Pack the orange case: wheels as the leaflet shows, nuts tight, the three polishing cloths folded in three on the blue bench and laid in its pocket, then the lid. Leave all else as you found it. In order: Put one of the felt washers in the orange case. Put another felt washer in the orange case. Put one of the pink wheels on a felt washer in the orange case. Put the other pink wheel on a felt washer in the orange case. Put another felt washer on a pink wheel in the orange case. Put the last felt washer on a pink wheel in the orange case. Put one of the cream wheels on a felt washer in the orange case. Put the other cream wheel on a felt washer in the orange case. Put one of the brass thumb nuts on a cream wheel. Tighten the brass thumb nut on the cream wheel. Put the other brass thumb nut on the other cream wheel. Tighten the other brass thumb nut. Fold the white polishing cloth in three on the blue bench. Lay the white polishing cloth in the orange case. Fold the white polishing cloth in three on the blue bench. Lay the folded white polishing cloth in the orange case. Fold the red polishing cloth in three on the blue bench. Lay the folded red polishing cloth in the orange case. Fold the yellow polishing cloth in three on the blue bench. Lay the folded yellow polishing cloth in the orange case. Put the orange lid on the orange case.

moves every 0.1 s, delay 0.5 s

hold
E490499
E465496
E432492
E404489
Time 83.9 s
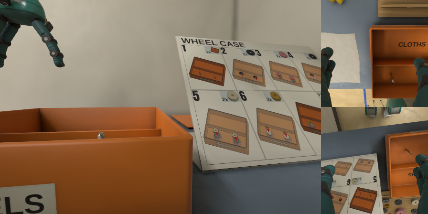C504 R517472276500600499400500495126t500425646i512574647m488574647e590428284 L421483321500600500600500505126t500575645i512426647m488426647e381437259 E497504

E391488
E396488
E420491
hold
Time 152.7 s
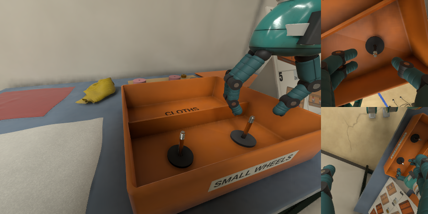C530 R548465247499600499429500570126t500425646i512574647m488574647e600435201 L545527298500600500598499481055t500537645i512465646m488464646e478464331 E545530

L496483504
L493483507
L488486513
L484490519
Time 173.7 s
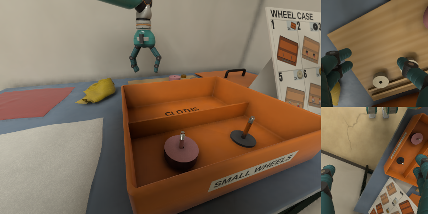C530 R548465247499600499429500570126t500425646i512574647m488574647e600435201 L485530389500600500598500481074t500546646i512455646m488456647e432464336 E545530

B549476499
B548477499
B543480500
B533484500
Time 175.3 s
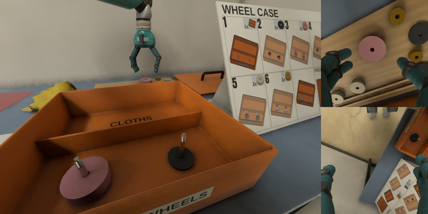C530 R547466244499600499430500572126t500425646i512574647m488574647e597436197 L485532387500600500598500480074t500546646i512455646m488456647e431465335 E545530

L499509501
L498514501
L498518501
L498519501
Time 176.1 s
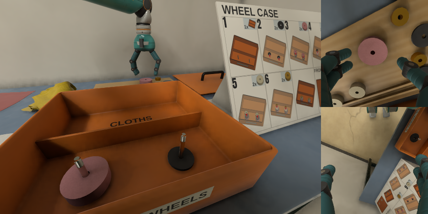C530 R546466244499600499430500572126t500425646i512574647m488574647e597436197 L485537387500600500598500480074t500546646i512455646m488456647e432467335 E545530

L500502500
hold
hold
Lt500492500i500509500m500508500
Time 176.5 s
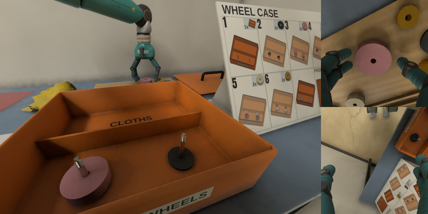C530 R546466244499600499430500572126t500425646i512574647m488574647e597436197 L485543388500600500598500480074t500546646i512455646m488456647e433470336 E545530

Lt500488500i500512500m500512500
Lt500488500i500512500m500512500
Lt500489500i500511500m500511500
Lt500497500i500502500m500502500
Lt500492498i500505499m500506499
Lt500486496i500509498m500510498
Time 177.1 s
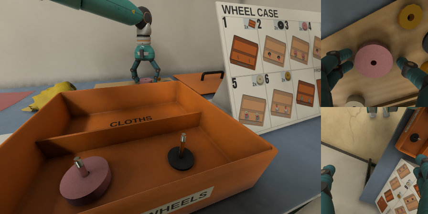C530 R546466244499600499430500572126t500425646i512574647m488574647e597436197 L484544388500600500598500480062t500540646i512461647m488461647e433471336 E545530

Lt500485496i500511497
Lt500483496i500513497m500514497
hold
Li500513498
hold
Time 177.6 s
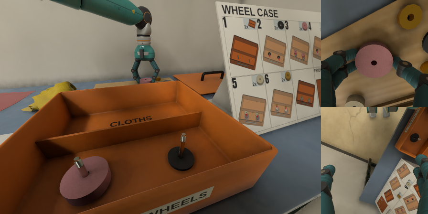C530 R546466244499600499430500572126t500425646i512574647m488574647e597436197 L484544388500600500598500480051t500535645i512466647m488466647e433471336 E545530

hold
L500498500
L500497500
L500495500
L500493500
L500491500
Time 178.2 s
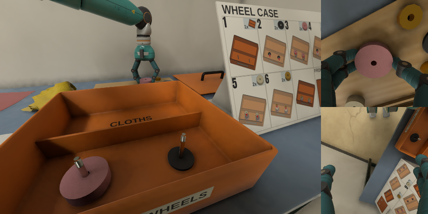C530 R546466244499600499430500572126t500425646i512574647m488574647e597436197 L484544388500600500598500480050t500534645i512467646m488466647e433471336 E545530

L500490500
hold
L500498500
hold
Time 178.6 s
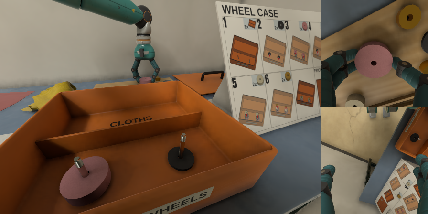C530 R546466244499600499430500572126t500425646i512574647m488574647e597436197 L484543388500600500598500480050t500534645i512467646m488466647e432470335 E545530

hold
L500496499
L500492499
L501488499
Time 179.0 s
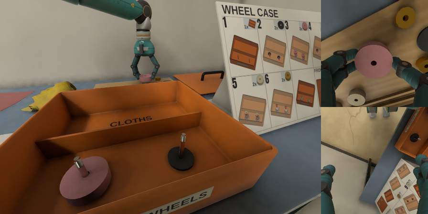C530 R546466244499600499430500572126t500425646i512574647m488574647e597436197 L484540388500600500598500480050t500534645i512467646m488466647e432469335 E545530

L501486497
L501485494
L501484491
L503485485
L505487478
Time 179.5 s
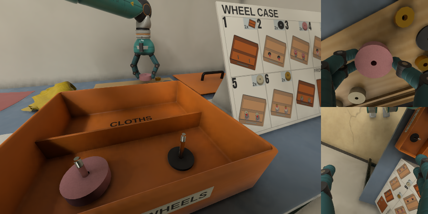C530 R546466244499600499430500572126t500425646i512574647m488574647e597436197 L484538388500600500598500480050t500534645i512467646m488466647e432468335 E545530

L506488472
L507488469
L507487467
L508487465
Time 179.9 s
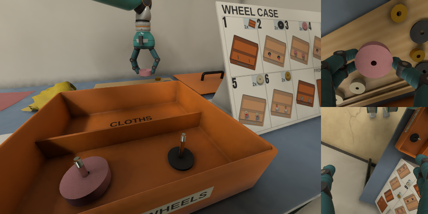C530 R546466244499600499430500572126t500425646i512574647m488574647e597436197 L485532385500600500598500480050t500534645i512467646m488466647e430465335 E545530

L508487464
L508487464
L508487464
L508490464
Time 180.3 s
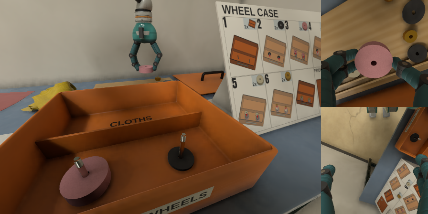C530 R546466244499600499430500572126t500425646i512574647m488574647e597436197 L487526373500600501598500480050t500534645i512467646m488466647e424461333 E545530

L509494464500500500500
L510497464e503495500
L511499463e505495501
L511499462
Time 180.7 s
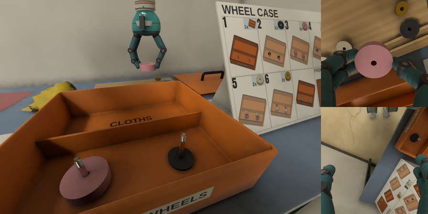C530 R546466244499600499430500572126t500425646i512574647m488574647e597436197 L491520355500600500598500480050t500534645i512467646m488466647e420456332 E545530

L510500462
L510499463
L510500463
L511500462
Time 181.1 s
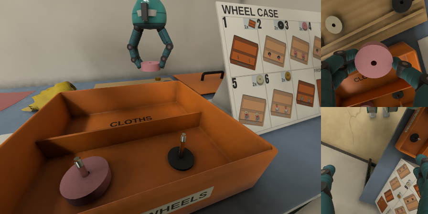C530 R546466244499600499430500572126t500425646i512574647m488574647e597436197 L494518341500600501598500480050t500534645i512467646m488466647e420455331 E545530

L511499462
L511499462
L511500463
L510501463
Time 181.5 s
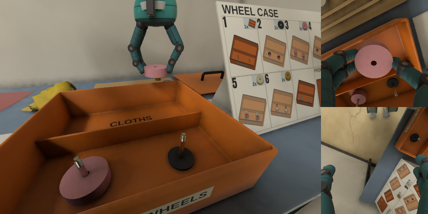C530 R546466244499600499430500572126t500425646i512574647m488574647e597436197 L499518322500600500598500480050t500534645i512467646m488466647e426455333 E545530

L510502464500500499500e529501502
L510504466e529502501
L509506470499500500500e528504500
L507508475
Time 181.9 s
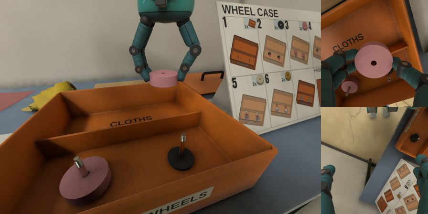C530 R546466244499600499430500572126t500425646i512574647m488574647e597436197 L503517305500600500598500480050t500534645i512467646m488466647e436457335 E545530

L505511483
L503514490
L501515495
L500514498
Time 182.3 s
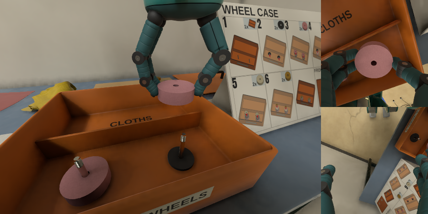C530 R546466244499600499430500572126t500425646i512574647m488574647e597436197 L507518292500600501598500480050t500534645i512467646m488466647e446458336 E545530

L500511500
L500508500
L500505500
hold
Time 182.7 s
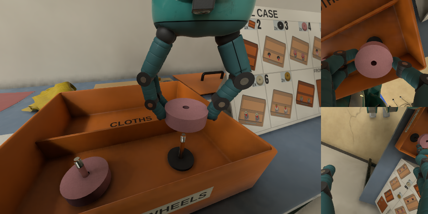C530 R546466244499600499430500572126t500425646i512574647m488574647e597436197 L509525283500600500598500480050t500534645i512467646m488466647e455462335 E545530

hold
L500499500
hold
hold
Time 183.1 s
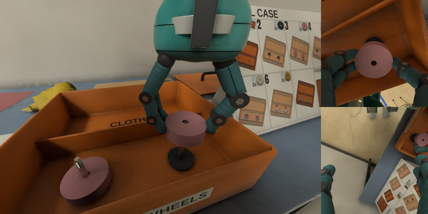C530 R546466244499600499430500572126t500425646i512574647m488574647e597436197 L509529283500600500598500480050t500534645i512467646m488466647e456465335 E545530

hold
L500501501
L500502501
L500503501
L500503500
L500503500
L500503500
L500503500
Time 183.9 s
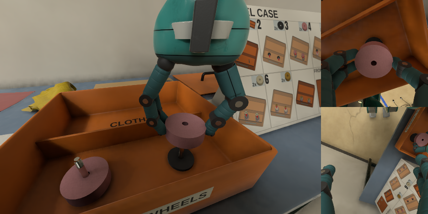C530 R546466244499600499430500572126t500425646i512574647m488574647e597436197 L509529283500600500598500480050t500534645i512467646m488466647e455465335 E545530

L500504500
L500504500
L500503500
L500504500
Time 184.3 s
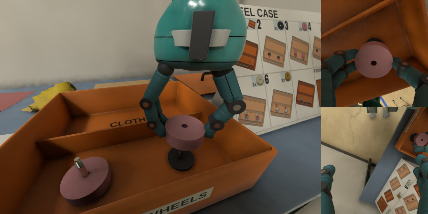C530 R546466244499600499430500572126t500425646i512574647m488574647e597436197 L509531283500600500598500480050t500534645i512467647m488466647e455466335 E545530

L500505500
L500500500
hold
hold
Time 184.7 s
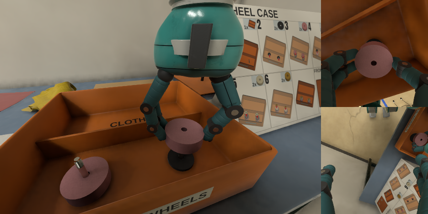C530 R546466244499600499430500572126t500425646i512574647m488574647e597436197 L509533283500600500598500480050t500534645i512467647m488466647e455467335 E545530

L500499500
hold
hold
hold
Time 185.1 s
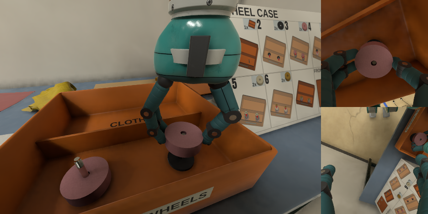C530 R546466244499600499430500572126t500425646i512574647m488574647e597436197 L509534283500600499598500480050t500534645i512467647m488466647e455468335 E545530

L500501500
L500502500
L500503500
L500503500
L500503500
L500503500
L500503500
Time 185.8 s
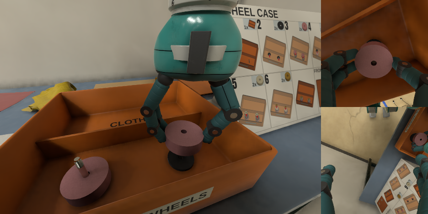C530 R546466244499600499430500572126t500425646i512574647m488574647e597436197 L509534283500600500598500480050t500534645i512467647m488466647e455468335 E545530

L500503500
L500503500
L500504500
L500504500
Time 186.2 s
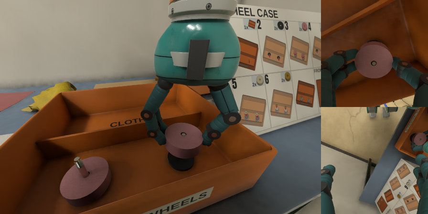C530 R546466244499600499430500572126t500425646i512574647m488574647e597436197 L509535283500600500598500480050t500534645i512467647m488466647e455469335 E545530

L500504500
L500505500
L500506500
L500505500
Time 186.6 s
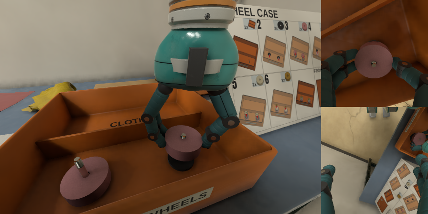C530 R546466244499600499430500572126t500425646i512574647m488574647e597436197 L509536283500600500598500480050t500534645i512467647m488466647e456470335 E545530

L500505500t500485497
L500506500
L500506500
L500505500
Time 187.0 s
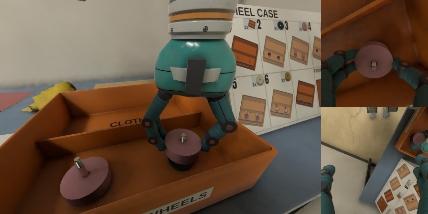C530 R546466244499600499430500572126t500425646i512574647m488574647e597436197 L509539283500600500598500480050t500534645i512467647m488466647e456471335 E545530

L500505500
L500505500
L500505500
L500504500
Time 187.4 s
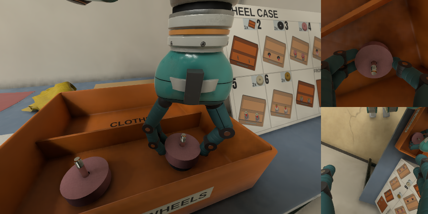C530 R546466244499600499430500572126t500425646i512574647m488574647e597436197 L509542283500600499598500480050t500534645i512467647m488467647e456474335 E545530

L500499500
hold
hold
L500500500
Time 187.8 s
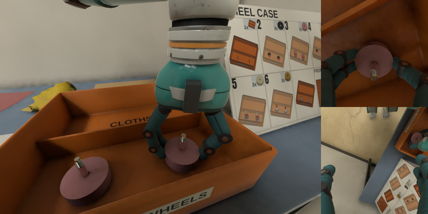C530 R546466244499600499430500572126t500425646i512574647m488574647e597436197 L509544283500600500598500479050t500534645i512467646m488467647e456475335 E545530

hold
hold
Lt500490499i500507499m500508499
Lt500498500i500501500m500501500
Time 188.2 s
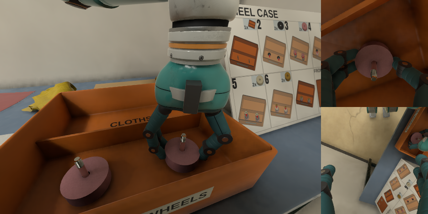C530 R547466244499600499430500572126t500425646i512574647m488574647e597436197 L509544283500600499598500479050t500535645i512467646m488467646e456475335 E545530

Lt500501500i500499500m500499500
Lt500502500i500497500m500497500
Lt500503500i500496500m500497500
Lt500506500i500493500m500494500
Lt500508500i500491500m500492500
Li500493500
hold
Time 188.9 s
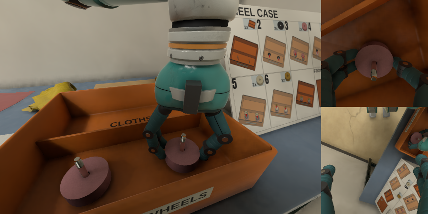C530 R546466244499600499430500572126t500425646i512574647m488574647e597436197 L509544283500600500598500480054t500536646i512466647m488465647e456475335 E545530

hold
hold
hold
L500498500
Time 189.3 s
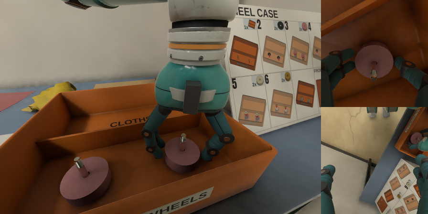C530 R546466244499600499430500572126t500425646i512574647m488574647e597436197 L509544283500600500598500480067t500543646i512459647m488459647e456475335 E545530

L500493500
L500487500
L500482500
L500478500
L500476500
L500478500
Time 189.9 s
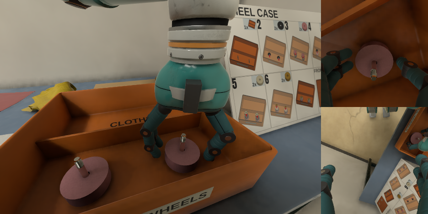C530 R546466244499600499430500572126t500425646i512574647m488574647e597436197 L509542283500600500598500480072t500545646i512456647m488457647e456474335 E545530

L500483500
L500488500
hold
hold
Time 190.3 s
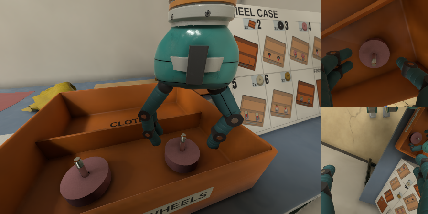C530 R546466244499600499430500572126t500425646i512574647m488574647e597436197 L509533283500600500598500480072t500545646i512456647m488457647e455468335 E545530

hold
L500496500t500495500i500505500m500505500
L500491501
L499487502i500505500m500505500
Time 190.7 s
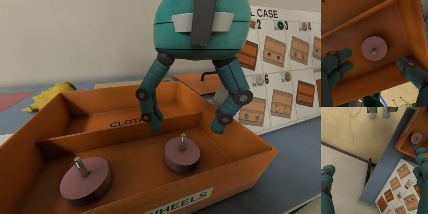C530 R546466244499600499430500572126t500425646i512574647m488574647e597436197 L509528283500600500598500480072t500545646i512456647m488457647e455465335 E545530

L498485504t500495500i500505500m500505500
L497485507500499500500t500497500i500502500m500502500
L497486512t500492499i500506500m500506500
L495489520500498500500t500498500i500502500m500502500
L493493528500497500500i500501500m500501500
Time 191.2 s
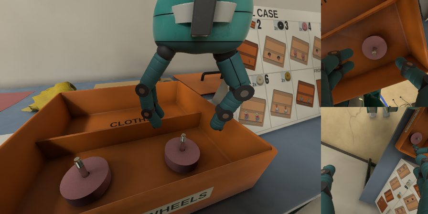C530 R546466244499600499430500572126t500425646i512574647m488574647e597436197 L509526283500600500598500480066t500542646i512459647m488459647e455464335 E545530

L491497535500496500500t500502500m500499500e468492499
L490499540500496500500
L489499542500496500500
L489498542501496500500
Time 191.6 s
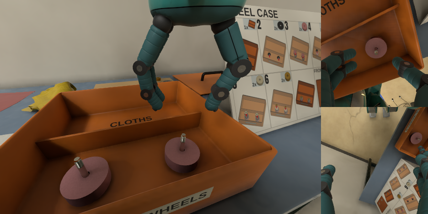C530 R546466244499600499430500572126t500425646i512574647m488574647e597436197 L507519288500600500598500481054t500536645i512464647m488465647e448459336 E545530

L489499542501496501500
L489500542500496501500
L489499541500496500500
L489499541501496500500
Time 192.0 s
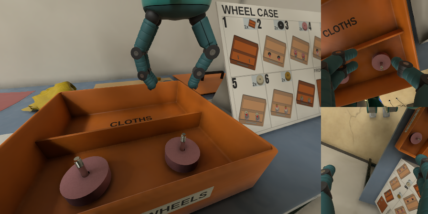C530 R546466244499600499430500572126t500425646i512574647m488574647e597436197 L504517301500600499599500486055t500537645i512464647m488465647e437457335 E545530

L490499541501496500500
L490500541500495500500
L491500541500495500500
L494502541501496500500
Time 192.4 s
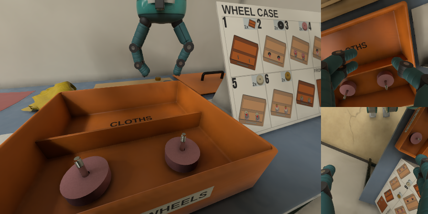C530 R546466244499600499430500572126t500425646i512574647m488574647e597436197 L500517320500600499600500492055t500537645i512464647m488465647e426456333 E545530

L501507539501496500500
L508511538500495500500e518506506
L513514538500494500500
L515514537501494500500
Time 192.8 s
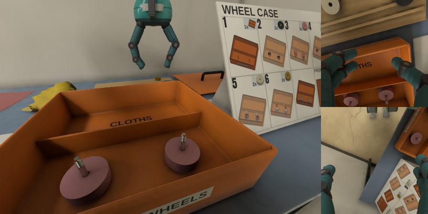C530 R546466244499600499430500572126t500425646i512574647m488574647e597436197 L496517339500600499600500499055t500537645i512464647m488465647e421456332 E545530

L515516536501495500500
L515516535501495500500
L515515533500495500500
L514513530500495500500
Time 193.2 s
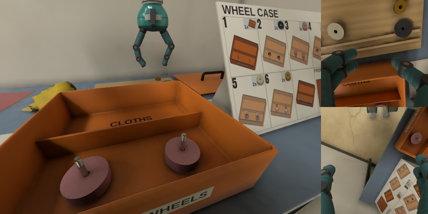C530 R546466244499600499430500572126t500425646i512574647m488574647e597436197 L497520359500600499600500507055t500537645i512464647m488465647e428459334 E545530

L511511526501496500500
L509510523501497500500
L508509519501497499500
L507508516501497500500
